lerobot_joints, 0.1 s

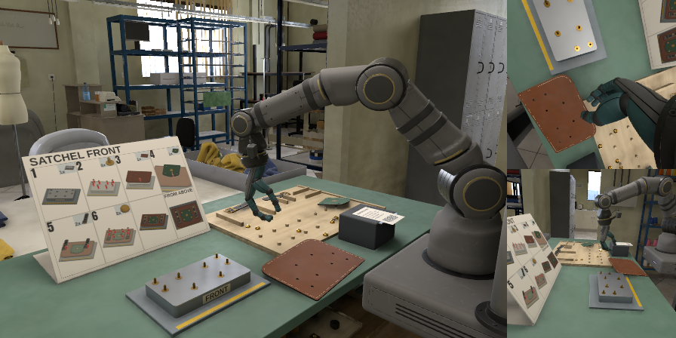R joints -36 35 -19 79 10 79 -8, 424 169 134, -69 -31 -66, 60 27 -75, 21, tips 13 31 104, 18 64 105, 4 65 105. Torso joints 572. Base. Camera -171 805 450, 70 -67 -24, -69 -72 -1
{"j1.pos": -36.4, "j2.pos": 35.5, "j3.pos": -19.1, "j4.pos": 79.4, "j5.pos": 10.1, "j6.pos": 78.9, "j7.pos": -8.0, "grip.pos": 26, "thumb_x.pos": 12.6, "thumb_y.pos": 30.9, "thumb_z.pos": 104.1, "index_x.pos": 17.7, "index_y.pos": 64.0, "index_z.pos": 105.4, "middle_x.pos": 3.9, "middle_y.pos": 64.6, "middle_z.pos": 105.3, "t1.pos": 572.2, "forward.pos": 0.0, "left.pos": 0.0, "turn_left.pos": 0.0}

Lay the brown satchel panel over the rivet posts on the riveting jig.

{"j1.pos": -36.4, "j2.pos": 35.9, "j3.pos": -19.0, "j4.pos": 79.8, "j5.pos": 10.2, "j6.pos": 78.1, "j7.pos": -8.0, "grip.pos": 26, "thumb_x.pos": 12.7, "thumb_y.pos": 30.8, "thumb_z.pos": 104.6, "index_x.pos": 17.6, "index_y.pos": 64.4, "index_z.pos": 105.4, "middle_x.pos": 3.9, "middle_y.pos": 64.7, "middle_z.pos": 105.3, "t1.pos": 572.1, "forward.pos": 0.0, "left.pos": 0.0, "turn_left.pos": 0.0}
